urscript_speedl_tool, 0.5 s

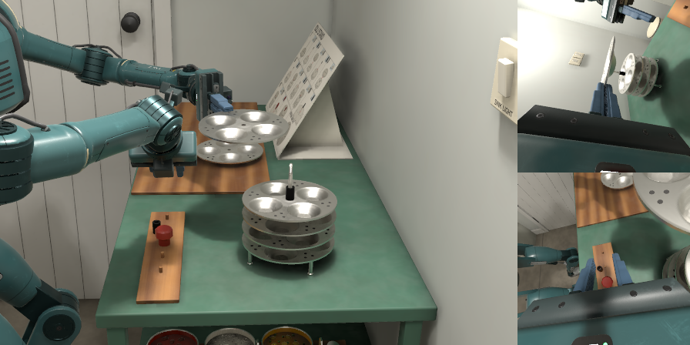R -158 480 1116, -4 70 71, 100 -1 7, 32. L -58 413 1266, 41 1 -91, 1 100 2, 3. Base. Camera 628, 1 40 92, 100 -2 0

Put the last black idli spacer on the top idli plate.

speedl(in_tool([-0.086, -0.047, 0.113, 0.08, 0.00, -0.07]), a=5) # right
rq_move(181) # right
speedl(in_tool([-0.023, -0.014, 0.233, -0.01, -0.31, 0.01]), a=5) # left
rq_move(255) # left
set_base([0.000, 0.000, 0.000])
